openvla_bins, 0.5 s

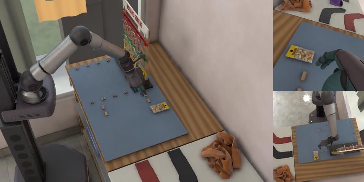R 33 -14 1957, 32 52 79, 25 75 -60, 68, tips 15 5 125, 24 88 126, 7 88 125, -10 40 66, -21 39 60. Base. Camera 1501, 1 -70 -72

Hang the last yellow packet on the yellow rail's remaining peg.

170 170 109 97 76 164 181 128 128 128 128 128 128 128 128 128 128 128 128 128 128 128 128 128 128
